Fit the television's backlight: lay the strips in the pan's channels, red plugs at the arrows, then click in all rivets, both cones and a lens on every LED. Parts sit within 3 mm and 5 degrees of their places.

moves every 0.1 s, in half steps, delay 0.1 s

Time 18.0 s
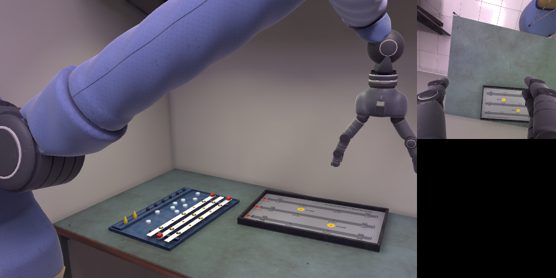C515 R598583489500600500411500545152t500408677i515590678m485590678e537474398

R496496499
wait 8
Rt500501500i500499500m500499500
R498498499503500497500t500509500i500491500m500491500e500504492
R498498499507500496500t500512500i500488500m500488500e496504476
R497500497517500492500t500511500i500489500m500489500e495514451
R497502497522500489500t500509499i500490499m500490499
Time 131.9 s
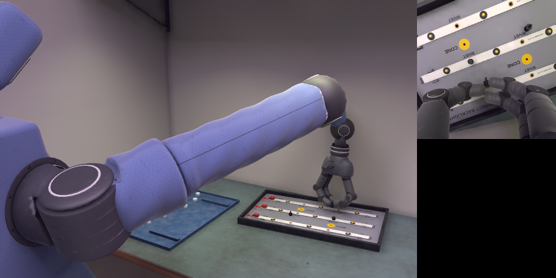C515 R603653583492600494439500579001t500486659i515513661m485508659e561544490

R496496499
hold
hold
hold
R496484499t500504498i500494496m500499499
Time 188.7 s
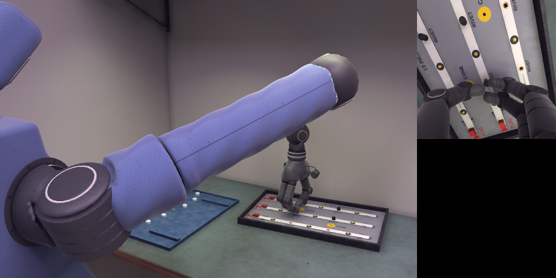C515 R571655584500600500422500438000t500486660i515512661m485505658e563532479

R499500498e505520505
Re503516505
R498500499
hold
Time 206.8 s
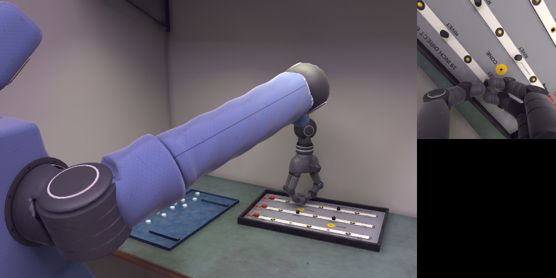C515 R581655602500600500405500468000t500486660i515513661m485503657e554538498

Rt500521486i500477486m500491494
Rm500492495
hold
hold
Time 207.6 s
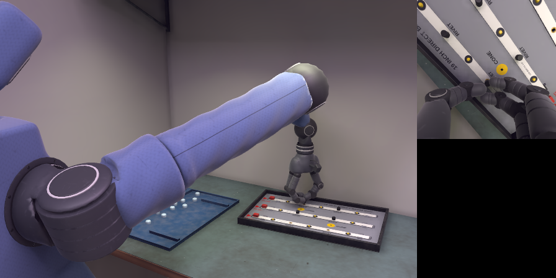C515 R582655602500600500405500468000t500488660i515514662m485499656e553538498

R498508499
R498510499i500474484m500491494
R498512499
R498512499
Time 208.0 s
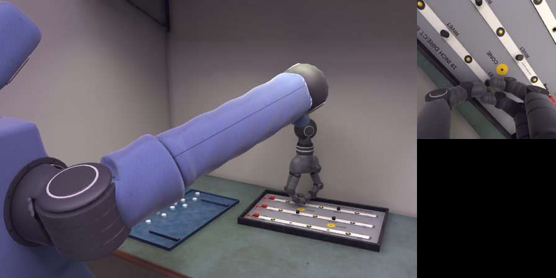C515 R582656602500600500405500468000t500488660i515514662m485499656e553538499

hold
R498504499
R498500499
hold
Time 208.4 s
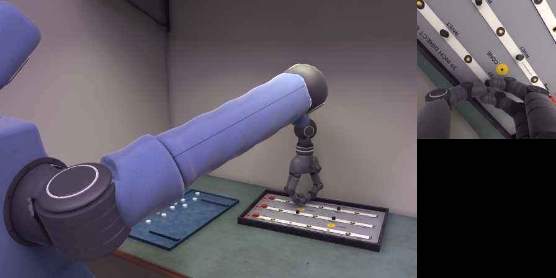C515 R582656602500600499405500468000t500488660i515514662m485499656e553539499

hold
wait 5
R498500499t500511493i500486493m500496497
R498498499t500500499i500499500m500499500
Rt500498500i500501500m500501500
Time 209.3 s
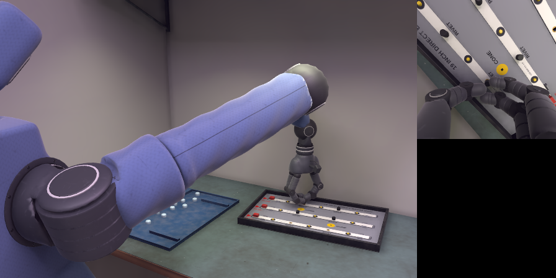C515 R582656602500600499405500468000t500488660i515514662m485499656e553539499

Rt500497500i500503500m500503500
Rt500496500i500505500m500504500
Rt500493499i500508499m500513501
Ri500504499m500515502
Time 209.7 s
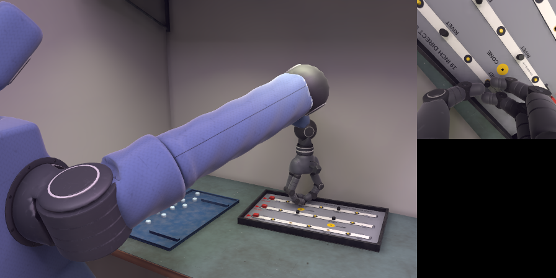C515 R582656602500600500405500468001t500485660i515516662m485501656e554539499

Ri500501499m500513503
Rt500499499i500498499m500508502
Rm500504502
hold
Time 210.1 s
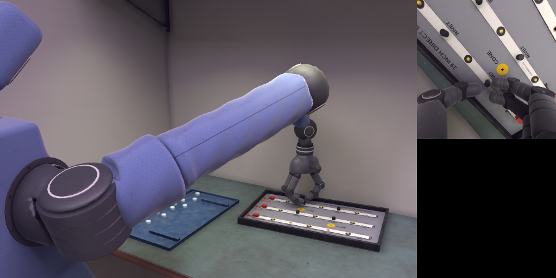C515 R582656602500600500405500468015t500480658i515519661m485517659e554539498

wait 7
R497488497
R495480496
R488482490
R481490484
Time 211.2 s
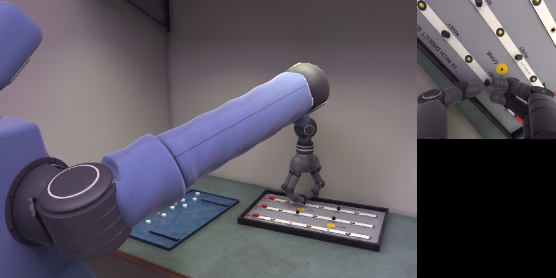C515 R581654602500600500405500468015t500480658i515518660m485517660e554537498

R483498485
R489504489
R493508494
R497512497
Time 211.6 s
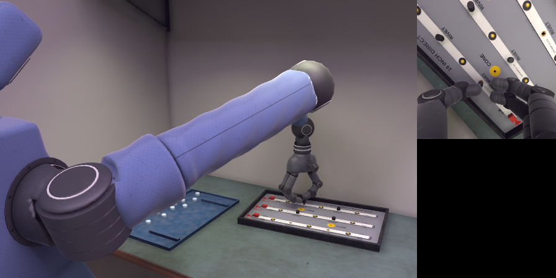C515 R579654599500600500405500468015t500480658i515518660m485517660e556536495

R499512498e497512512
R499518498t500500502e497516512
R498522499e497520512
R498528499t500499504
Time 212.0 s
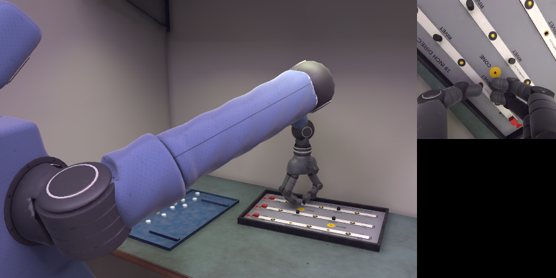C515 R579656599500600500405500468014t500481656i515518660m485517660e556537495

R497528497t500498505
R497528497e507536506
Rt500495508
hold
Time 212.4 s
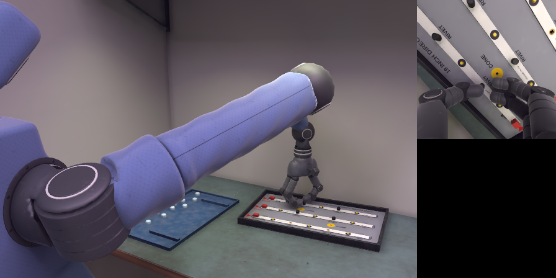C515 R580658600501600501405501468011t500484654i515518660m485517660e556539495

Rt500493510
Rt500492511
R493524496t500491512
R493512496t500489512
R493498496t500488513
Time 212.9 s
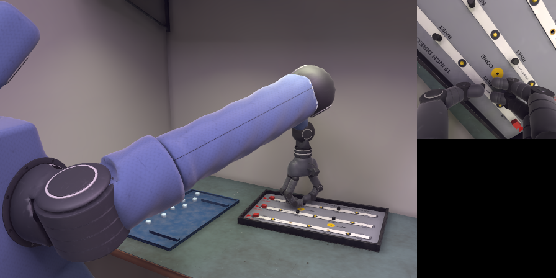C515 R580657600501600501405501468011t500485654i515518660m485517660e556539495

R494476498t500488511
R492456500t500489509
R467450499t500493504
R438450497500498500500t500504495
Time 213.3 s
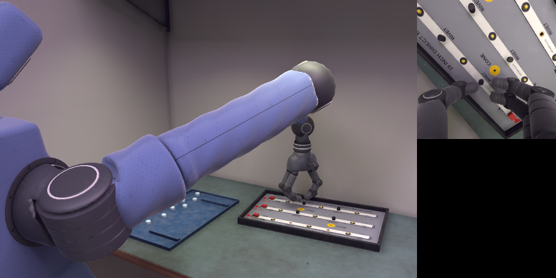C515 R578651600500600500405500468022t500473667i515518660m485517660e556537494

R413464501500496500500t500507492
R398480503500494500500t500507493e487484511
R391492505498492499500t500504496e483488516
R389496504498490501500e484496519
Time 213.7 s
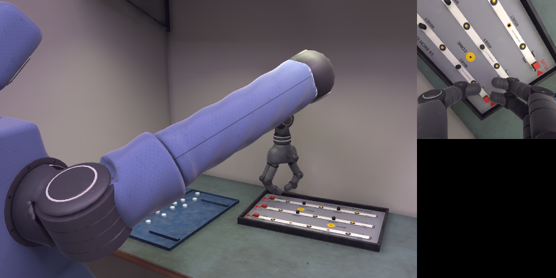C515 R559645600501600500406501465016t500479660i515518660m485517660e555530493

R391498503499490502500e484498520
R389498503499490502500e482496522
R389498503499488502500
R389496504500488500500
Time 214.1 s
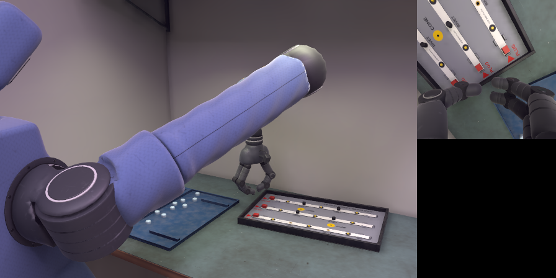C515 R535645602500600500409500458015t500480659i515518660m485517660e551528496

R391498505500490500500
R391498505499490502500e472502534
R389498503499490502500e468498535
R389496503499488502500e465498536
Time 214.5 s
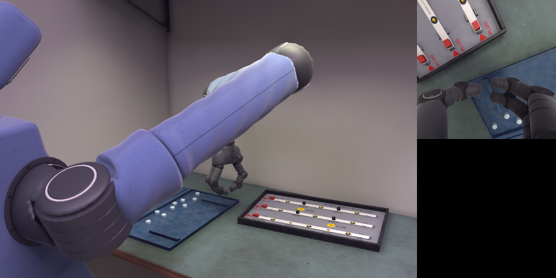C515 R511645603500600500413500450015t500480659i515518660m485517660e545527503

R391496503500488500500e462500539
R391498505500490500500e460502541
R389498504499490502500e457504542
R391498503499490502500e455504542
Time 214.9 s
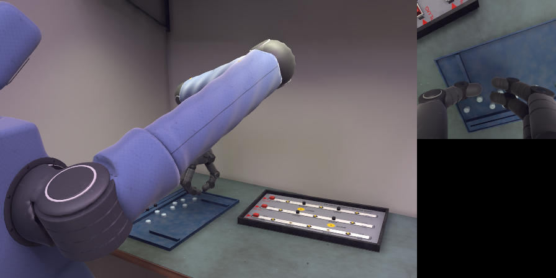C515 R486645604501600500418500443015t500480659i515518660m485517660e537525511

R391498503500490500500e453504543
R389500504500490500500e448504544
R393502506500492500500e447508543
R397508505500494500500e449512542
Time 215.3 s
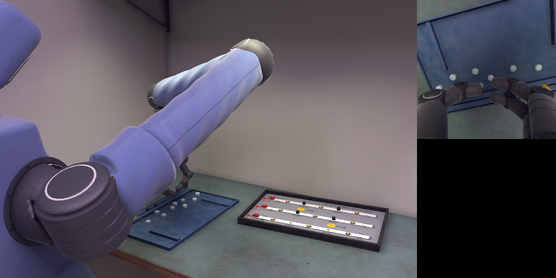C515 R462645606501600500422500437015t500480659i515518660m485517660e525524521

R416518502e459518536
R441526502e472522527
R471530500
R490524499
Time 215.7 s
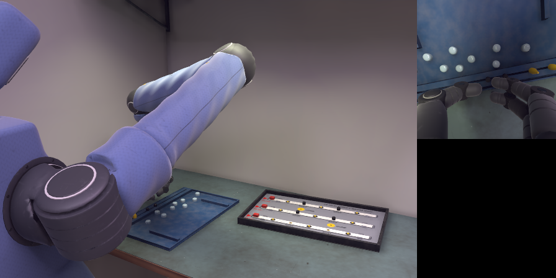C515 R447650607501600499423500436015t500480659i515518660m485517660e515527529

R498512499
R498502499
hold
hold
hold
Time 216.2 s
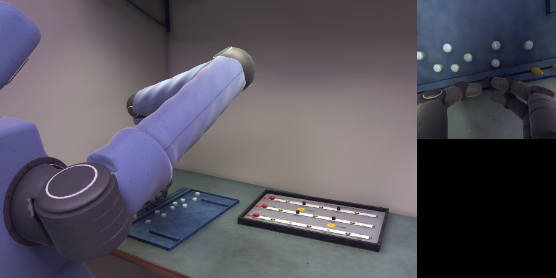C515 R446653607500600500423500436015t500480659i515518660m485517660e515529530

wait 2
R499504498
R499510498
R499514498
R498514499
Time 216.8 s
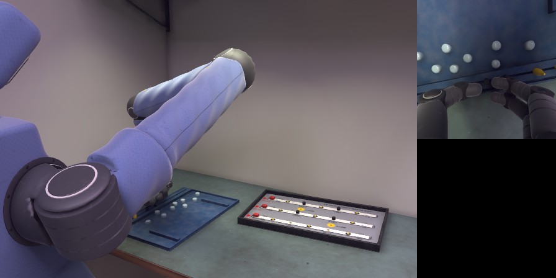C515 R446655606500600500423500436015t500480659i515518660m485517660e515530530

R498508499
hold
hold
hold
